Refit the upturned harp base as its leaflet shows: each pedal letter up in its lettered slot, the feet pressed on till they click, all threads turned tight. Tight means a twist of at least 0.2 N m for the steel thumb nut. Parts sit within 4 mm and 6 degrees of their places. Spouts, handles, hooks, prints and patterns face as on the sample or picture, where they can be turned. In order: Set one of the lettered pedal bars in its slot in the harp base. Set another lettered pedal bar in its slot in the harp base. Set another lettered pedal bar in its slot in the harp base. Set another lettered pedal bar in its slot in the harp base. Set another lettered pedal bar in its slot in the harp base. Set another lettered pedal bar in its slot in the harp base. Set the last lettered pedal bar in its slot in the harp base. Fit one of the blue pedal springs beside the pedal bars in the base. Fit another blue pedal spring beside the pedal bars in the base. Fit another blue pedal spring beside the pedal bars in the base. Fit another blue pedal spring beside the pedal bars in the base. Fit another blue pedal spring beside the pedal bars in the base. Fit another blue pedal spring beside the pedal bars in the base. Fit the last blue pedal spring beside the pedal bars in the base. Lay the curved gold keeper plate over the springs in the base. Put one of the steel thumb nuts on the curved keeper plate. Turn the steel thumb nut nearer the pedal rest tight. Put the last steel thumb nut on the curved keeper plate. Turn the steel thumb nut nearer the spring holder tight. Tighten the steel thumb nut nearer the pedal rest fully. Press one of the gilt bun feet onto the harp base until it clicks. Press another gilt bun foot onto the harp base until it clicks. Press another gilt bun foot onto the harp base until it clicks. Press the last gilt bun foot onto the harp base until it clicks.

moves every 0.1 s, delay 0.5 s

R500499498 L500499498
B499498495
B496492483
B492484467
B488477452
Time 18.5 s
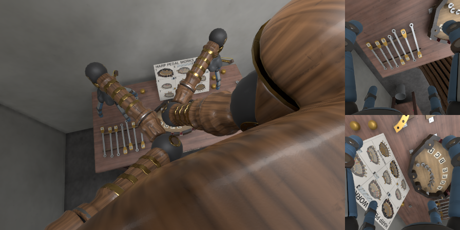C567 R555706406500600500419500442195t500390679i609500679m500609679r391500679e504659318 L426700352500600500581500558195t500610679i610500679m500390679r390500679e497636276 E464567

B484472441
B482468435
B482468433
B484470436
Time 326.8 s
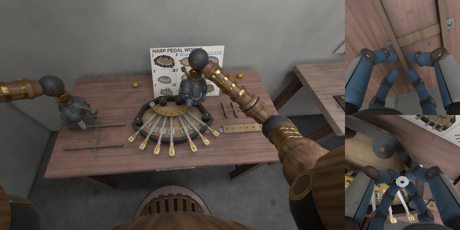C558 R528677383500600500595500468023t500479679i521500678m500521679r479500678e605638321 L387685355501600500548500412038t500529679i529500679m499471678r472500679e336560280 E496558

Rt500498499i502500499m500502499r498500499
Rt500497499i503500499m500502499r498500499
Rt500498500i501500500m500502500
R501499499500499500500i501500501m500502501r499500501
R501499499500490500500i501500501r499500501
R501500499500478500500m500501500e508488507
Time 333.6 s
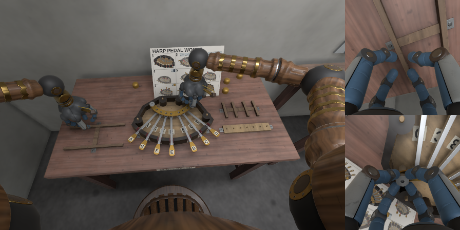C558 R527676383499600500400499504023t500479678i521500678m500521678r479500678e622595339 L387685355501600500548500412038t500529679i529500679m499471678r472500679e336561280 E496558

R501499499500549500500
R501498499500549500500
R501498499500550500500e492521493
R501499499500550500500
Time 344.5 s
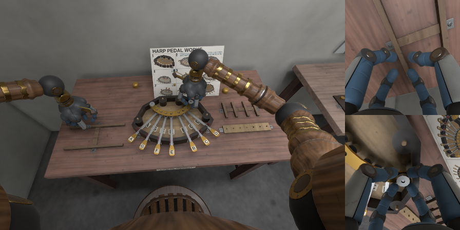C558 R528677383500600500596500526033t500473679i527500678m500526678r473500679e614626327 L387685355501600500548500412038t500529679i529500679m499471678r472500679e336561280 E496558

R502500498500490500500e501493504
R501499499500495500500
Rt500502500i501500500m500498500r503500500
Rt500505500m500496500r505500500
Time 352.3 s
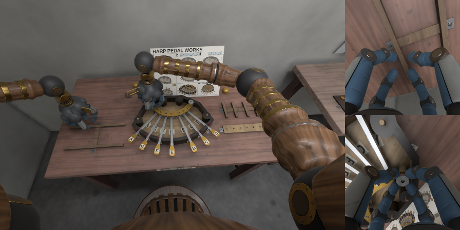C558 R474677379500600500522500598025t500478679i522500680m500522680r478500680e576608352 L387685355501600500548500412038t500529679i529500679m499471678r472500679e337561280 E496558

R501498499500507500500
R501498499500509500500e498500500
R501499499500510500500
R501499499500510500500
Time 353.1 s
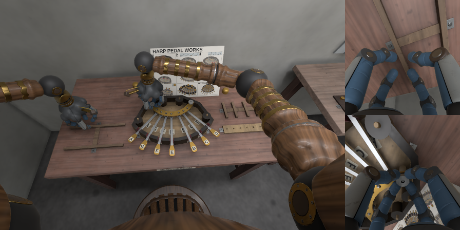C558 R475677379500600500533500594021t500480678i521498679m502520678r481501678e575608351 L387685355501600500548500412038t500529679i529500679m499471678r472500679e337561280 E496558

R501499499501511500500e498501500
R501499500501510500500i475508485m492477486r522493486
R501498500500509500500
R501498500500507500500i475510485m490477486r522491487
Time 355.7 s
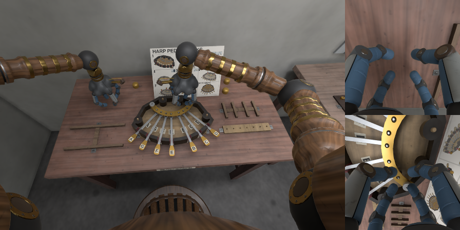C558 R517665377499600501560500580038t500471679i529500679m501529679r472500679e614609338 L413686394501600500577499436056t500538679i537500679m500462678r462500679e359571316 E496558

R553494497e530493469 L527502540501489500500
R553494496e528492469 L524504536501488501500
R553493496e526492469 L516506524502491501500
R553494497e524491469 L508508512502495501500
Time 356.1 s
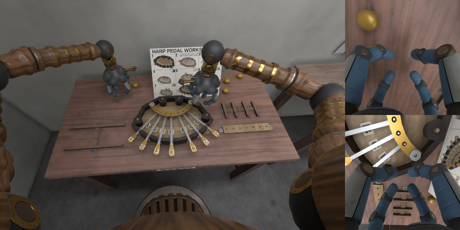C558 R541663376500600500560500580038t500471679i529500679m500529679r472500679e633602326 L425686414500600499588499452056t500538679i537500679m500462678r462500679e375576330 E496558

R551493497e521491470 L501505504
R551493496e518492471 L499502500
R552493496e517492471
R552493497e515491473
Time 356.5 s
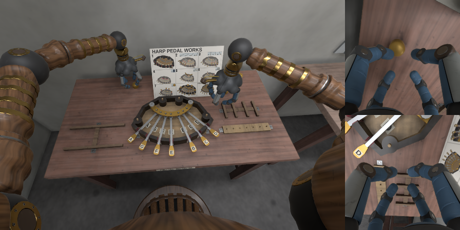C558 R564660375499600500560500580038t500471679i529500679m500529679r472500679e647599311 L437687431500600498595499468056t500538679i537500679m500462678r462500679e397581342 E496558

R550494498e513490475
R546494498
R535495498
R522496498
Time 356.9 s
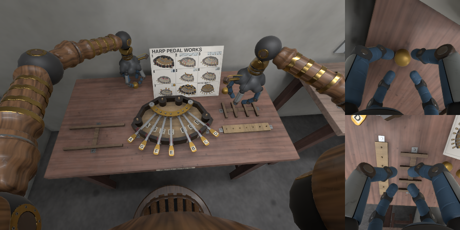C558 R588658374499600500560500580038t500471679i529500679m500529679r472500679e658595296 L439690435499600500596501473056t500538679i537500679m500462678r462500679e402583344 E496558

R510498498
hold
hold
hold
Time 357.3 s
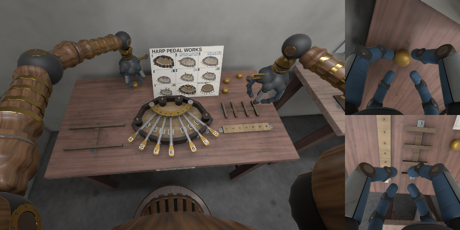C558 R610655373499600500560500580038t500471679i529500679m500529679r472500679e664591283 L439690435499600500596501473056t500538679i537500679m500462678r462500679e402584344 E496558

hold
hold
R498498499
R497498499
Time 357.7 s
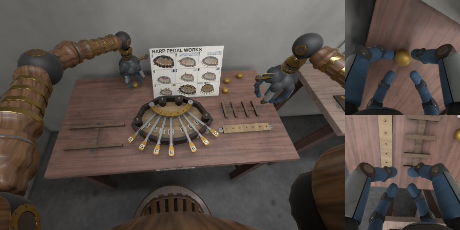C558 R616655373500600500560500580038t500471679i529500679m500529679r472500679e665591280 L439690435499600500596501473056t500538679i537500679m500462678r462500679e402584344 E496558

hold
R498499499
hold
hold
L498503497500499499500
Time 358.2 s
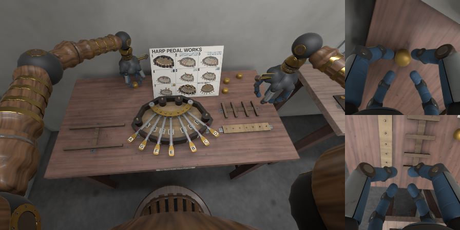C558 R616655373500600500560500580038t500471679i529500679m500529679r472500679e665591280 L439690435499600500596501472056t500538679i537500679m500462678r462500679e402584344 E496558

L498508496
L498512497
L499513499
L500512499
L500510498
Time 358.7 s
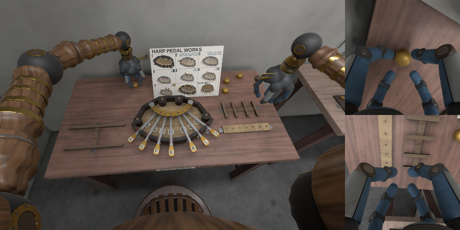C558 R616655373500600500560500580038t500471679i529500679m500529679r472500679e665591281 L439690435499600500596501473056t500538679i537500679m500462678r462500679e402584344 E496558

L500505498
hold
hold
Lt500496500i496500500m500504500r505500500
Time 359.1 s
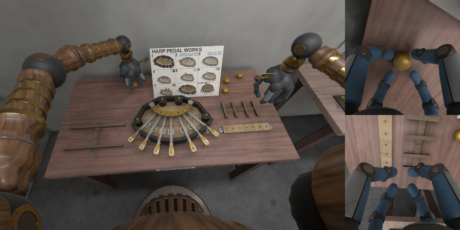C558 R616655373500600500560500580038t500471679i529500679m500529679r472500679e665591281 L438696435500600500596500473056t500538679i537500679m500462678r462500679e403587343 E496558

hold
Lt500496500i496500500r505500500
Lt500496500i495500500m500504500r505500500
Lt500496500m500504500r505500500
Lt500496500i495500500m500504500r505500500
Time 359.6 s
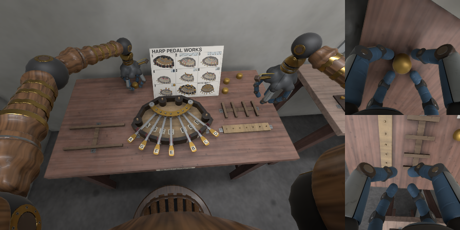C558 R616655373500600500560500580038t500471679i529500679m500529679r472500679e665591281 L439698435500600500596500473056t500538679i537500679m500463678r462500679e404588343 E496558

Lt500496500i495500500m500504500r505500500
Lt500496500i499500500m500504500r501500500
Lt500499499i497500498m500502499r504500498
Lt500496497i491500495m500508496r510500495
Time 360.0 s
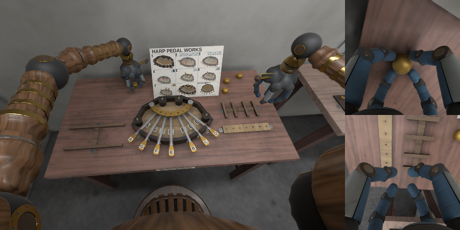C558 R616655373500600500560500580038t500471679i529500679m500529679r472500679e665591281 L439698435500600500596500473045t500532679i532500679m500467679r468500679e404588343 E496558

Lt500492495i485500493m500513493r515500492
Lt500491495i485500493m500514493r516500492
Lt500491496m500513494r515500493
hold
Lt500492497
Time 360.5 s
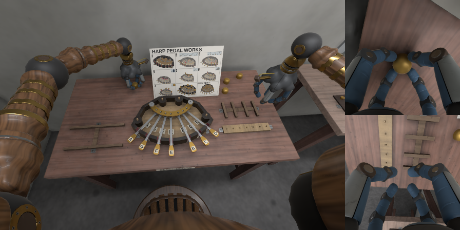C558 R616655373500600500560500580038t500471679i529500679m500529679r472500679e665591281 L439698435500600500596500473039t500529679i530500679m500470679r471500680e404588343 E496558

hold
hold
L499492498
L498484496
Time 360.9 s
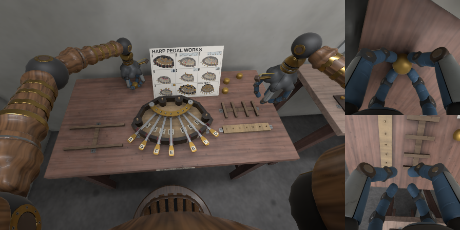C558 R616655373500600500560500580038t500471679i529500679m500529679r472500679e665591281 L439698435500600500596500473037t500528678i529500678m500471678r472500678e404588343 E496558

L495477485
L492475471500501499500
L490475461500502499500
L490479455
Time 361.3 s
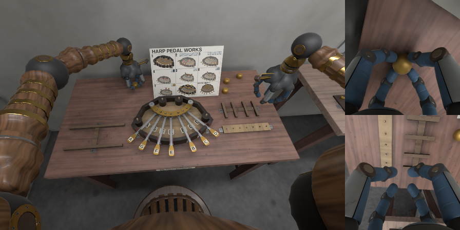C558 R616655373500600500560500580038t500471679i529500679m500529679r472500679e665591281 L439698435500600500596500473037t500528678i529500678m500471678r472500678e404588343 E496558

L494482452499501500500
L500483452499502500500
L505484452499502499500
L509486452498502499500
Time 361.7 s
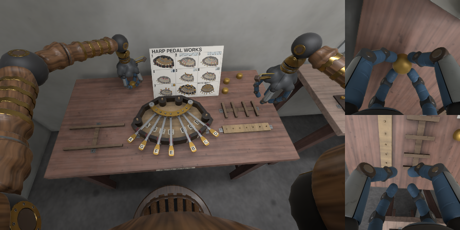C558 R615655373500600500560500580038t500471679i529500679m500529679r472500679e665591280 L436688427500600501596500472037t500528678i529500678m500471678r472500678e392581340 E496558

L513487452
L515488453499501500500
L518488453499501500500
L519489454499501500500
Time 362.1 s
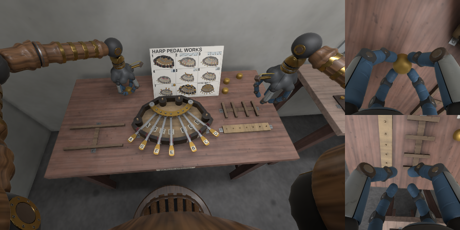C558 R616655373500600500560500580038t500471679i529500679m500529679r472500679e665591281 L436680407500600502595501470037t500528678i529500678m500471678r472500678e375572331 E496558

L520490454499502499500
L519491454
L518493457499501500500e499500499
L517496461499501500500
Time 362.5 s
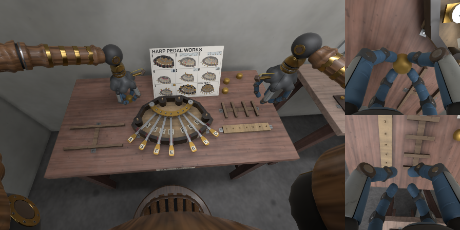C558 R616655373500600500560500580038t500471679i529500679m500529679r472500679e665591281 L441675387500600501595500468037t500528678i529500678m500471678r472500678e367565325 E496558

L512502473
L505507487499501500500
L501507495
hold
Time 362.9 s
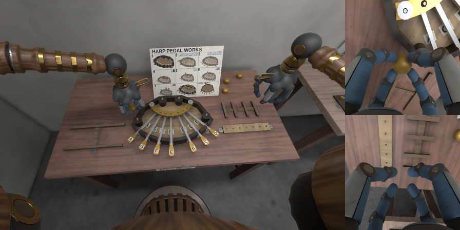C558 R616655373500600500560500580038t500471679i529500679m500529679r472500679e665591281 L450670367500600501594500466037t500528678i529500678m500471678r472500678e364560323 E496558

hold
hold
Lt500491496i486501494r514499494
hold
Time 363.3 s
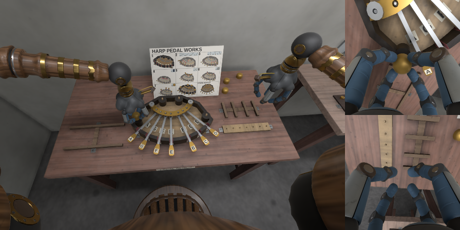C558 R616654373500600500560500580038t500471679i529500679m500529679r472500679e665591281 L455672358500600501593500464037t500528678i529500678m500471678r472500678e364561323 E496558

L499500499
hold
L499500499
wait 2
L499500499t500485492i477501488m500522489r524499488
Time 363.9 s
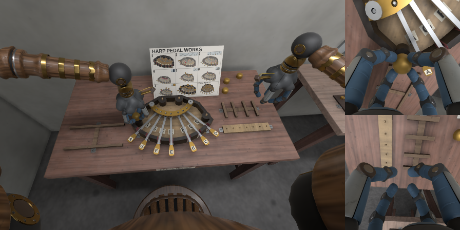C558 R616654373500600500560500580038t500471679i529500679m500529679r472500679e665591281 L455672358500600500593500465037t500528678i529500678m500471678r472500679e364562323 E496558

L499501499t500477486i466501479m500533480r535499478
L499502499t500476486i465501478
L499504499t500477487m500533480r535500478
L500505499
L500505499
L499505499
L499505499
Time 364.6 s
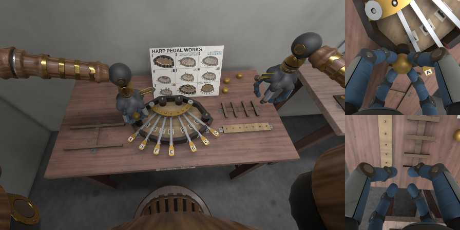C558 R616654373500600500560500580038t500471679i529500679m500529679r472500679e665591281 L455673358500600500594500465036t500527677i528500678m500472678r473500678e364562323 E496558

L499505499
L499505499
L499505499
L499506499
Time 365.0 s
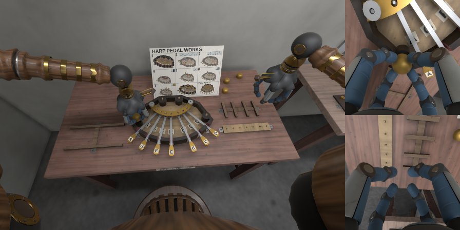C558 R616654373500600500560500580038t500471679i529500679m500529679r472500679e665591281 L455675358500600500593500465035t500527677i528500678m500472677r473500678e365563324 E496558

L499508499
L498510499
L498512499
L499500500
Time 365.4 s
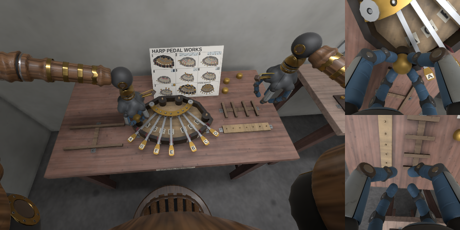C558 R616654373500600500560500580038t500471679i529500679m500529679r472500679e665591281 L455677358500600500593500465035t500527677i528500678m500472677r473500678e365565324 E496558

hold
L499500499
hold
hold
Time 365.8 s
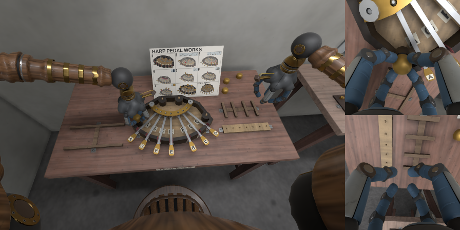C558 R616654374500600500560500580038t500471679i529500679m500529679r472500679e665591282 L455678359500600500593500464035t500527677i528500677m500472677r473500678e365566325 E496558

hold
L498498499
L498497499
hold
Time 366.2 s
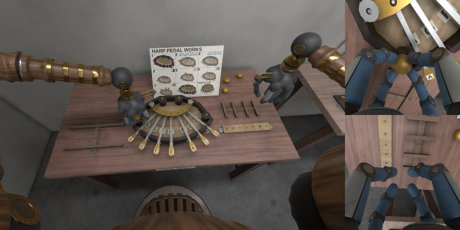C558 R616654374500600500560500580038t500471679i529500679m500529679r472500679e665591282 L455677358500600500593500464035t500527677i528500677m500472677r473500678e365565324 E496558

hold
L499499499
hold
hold
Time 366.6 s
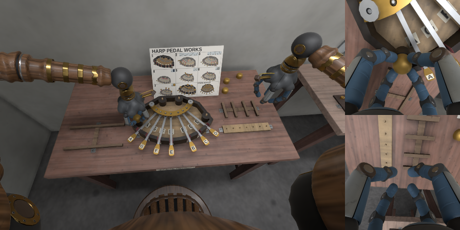C558 R616654373500600500560500580038t500471679i529500679m500529679r472500679e665591281 L455677358500600500593500464035t500527677i528500678m500472677r473500678e365565324 E496558

hold
L499499499
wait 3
Lt500484492i475500487m500524487r526500486
Lt500495498i492500497m500507497r508500497
Lt500501500i501500500m500499500r499500500
L499500499t500501500m500499500
Lt500501499i501500499m500499499r499500499
Lt500502499i502500499m500498499r498500499
Lt500505500i505500500m500495500r494500500
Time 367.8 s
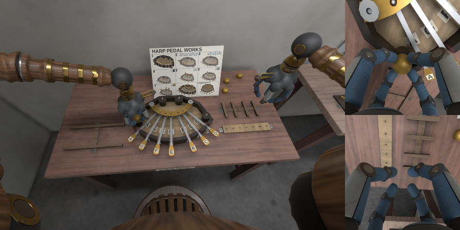C558 R616654373500600500560500580038t500471679i529500679m500529679r472500679e665591281 L455677358500600500593500465036t500528678i528500678m500472677r473500678e365565324 E496558

Lt500507501i506500501m500494501r493500500
Lt500504501i504500501r495500501
Lt500502501m500498501
R499500500t500496500i504500500m500503500r496500500 L499497499m500499501
R497503505t500491500i509500500m500509500r490500500 L499489499
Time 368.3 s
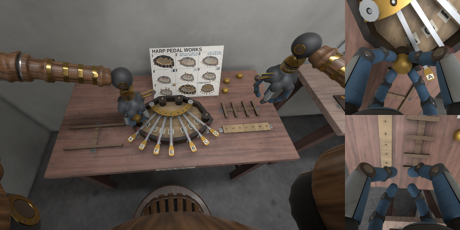C558 R616654373500600500560500580038t500471679i529500679m500529679r472500679e665591281 L455677358500600500593500465042t500531677i531500678m500469677r470500678e365565324 E496558

R495507513500501500500r491500500 L495481499
R492513523500503501500 L481477498
R489517531499504502500t500498500 L465478498
R486520536499505502500e482508537 L454481497
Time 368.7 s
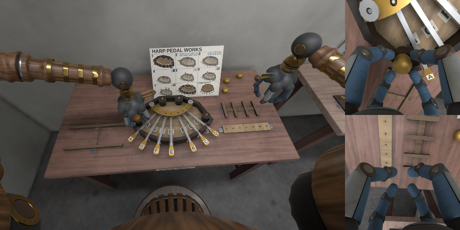C558 R616654373500600500560500580038t500471679i529500679m500529679r472500679e665591281 L455677358500600500593500465053t500536679i536500678m500464678r464500679e365565324 E496558

R484521538499507502500e479508539 L449484497
R483522539499508502500e476511538 L448487497
R482523538499508503500e474512538 L448488497
R480523537499508503500e472511537 L448488496
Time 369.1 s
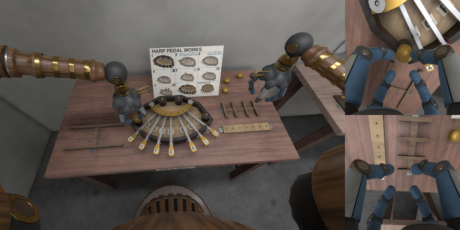C558 R613659381498600499562502578055t500463679i537500679m500537679r463500679e662593287 L449669358500600501593500464053t500536679i536500678m500464679r464500679e362560321 E496558

R478522536499509503500e470511536 L447488497
R475521535500508502500e468509535 L448489497
R473522533500507502500e466509535 L448489497
R475522530499507502500e466508531 L450490497
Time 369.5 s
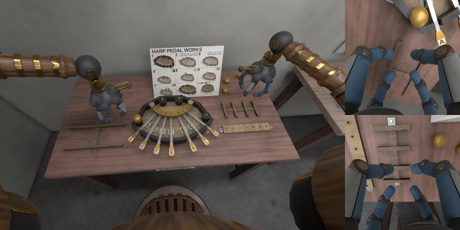C558 R607669398494600496570507572056t500462679i538500679m500538679r462500679e654597303 L428663357501600500593500464053t500536679i536500678m500464679r464500679e350551305 E496558

R479521526500506502500 L456491497
R487517516500504501500 L467492498
R494514507 L479494498
R499507502501501500500 L491497499
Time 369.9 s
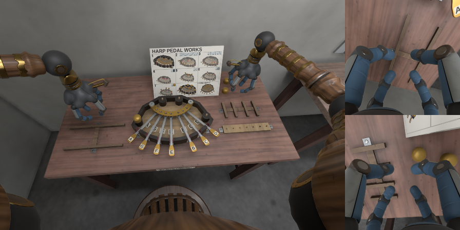C558 R597680414489599494577512562056t500462679i538500679m500538679r462500679e641601318 L405658356500600500593500464053t500536679i536500678m500464679r464500679e340545287 E496558

hold
L501499499
hold
hold
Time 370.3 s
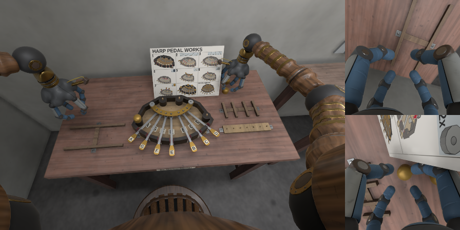C558 R589688423486599492581516556056t500462679i538500679m500538679r462500679e629605329 L388654355501600500593499465053t500536679i536500678m500464679r464500679e336542274 E496558

hold
R501499499 L502499498
R502499499
L502499499
hold
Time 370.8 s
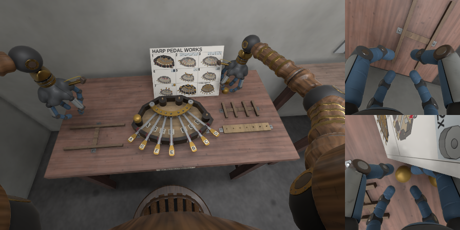C558 R589690424486599493582515556056t500462679i538500679m500538679r462500679e628606329 L386654355500600500593500465053t500536679i536500678m500464679r464500679e336541273 E496558

hold
R500500499
R500504498
R500509497501500501500
R500512497
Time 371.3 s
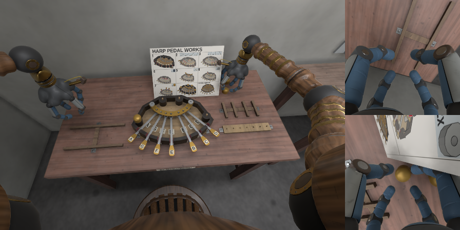C558 R589690424486599493582515556056t500462679i538500679m500538679r462500679e628606329 L387654355500600500594500465053t500536679i536500678m500464679r464500679e336541273 E496558

R500513498
R500512499
R500510499
R500506499
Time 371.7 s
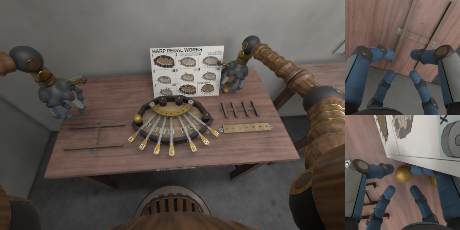C558 R589691424486599493582515556056t500462679i538500679m500538679r462500679e628606329 L387654355500600500593500465053t500536679i536500678m500464679r464500679e336541273 E496558

hold
hold
Rt500502500i498500500m500497500r503500500
Rt500505500i495500500m500495500r505500500
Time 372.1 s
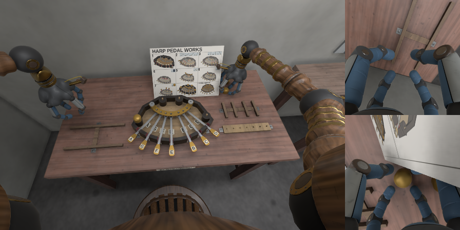C558 R589697424485599493581516556056t500462679i538500679m500538679r462500679e627609328 L387654355500600500593500465053t500536679i536500678m500464679r464500679e336541273 E496558

hold
Rt500505500i495500500m500495500r505500500
Rt500505500i495500500m500495500r505500500
Rt500505500i495500500m500495500r505500500
Rt500505500i495500500m500495500r505500500
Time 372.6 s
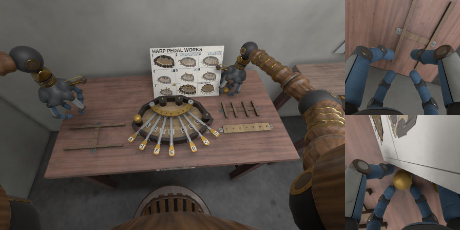C558 R589698424486599494581516556054t500463679i537500679m500537679r463500679e626610328 L387654355500600500593500465053t500536679i536500678m500464679r464500679e336541273 E496558

Rt500505500i498500500m500495500r502500500
Rt500503498i495500497m500495497r505500497
Rt500506496i489500494m500489494r511500494
Rt500509494i485500492m500485491r516500492
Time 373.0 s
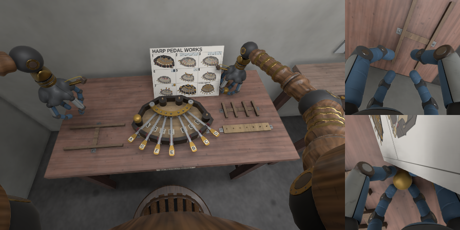C558 R589698424486599494581516556041t500470679i531500679m500531679r469500679e626610328 L387654355500600500593500465053t500536679i536500678m500464679r464500679e336541273 E496558

Rm500486493r514500493
Rt500509496i486500494m500487494
Rr514501494
hold
R501498499
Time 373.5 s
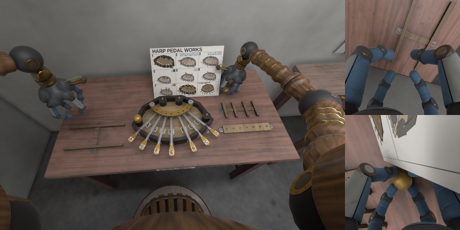C558 R589698424486599494581516556037t500472679i529500678m500528679r471500678e626610328 L387654355500600500593500465053t500536679i536500678m500464679r464500679e336541273 E496558

R501491499e500493504
R501481498e504489503
R502469494e509487500
R504460489e515486495
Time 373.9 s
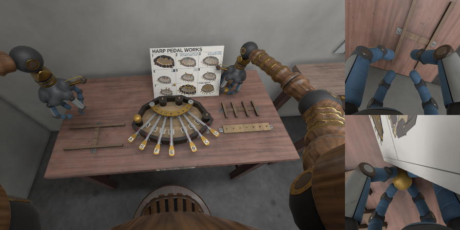C558 R589698424486599494581516556036t500472678i528500678m500528678r472499678e626610328 L387654355500600500593500465053t500536679i536500678m500464679r464500679e336541273 E496558

R504460478499499500500e520488488
R498467469499498500500e520493484
R479478471e510499490 L500499499
R460486478e497502502
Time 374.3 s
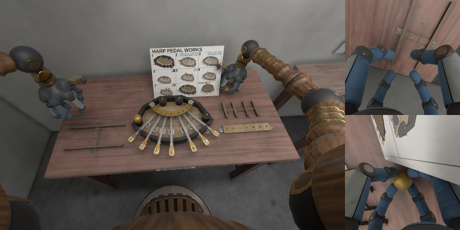C558 R589694423486599494582515556036t500472678i528500678m500528678r472500678e628608328 L387654355500600500593500465053t500536679i536500678m500464679r464500679e336541273 E496558

R450492483499499500500e488504511
R448494487499498500500e485504513
R448495488e482504516
R448495489499499501500e480503517
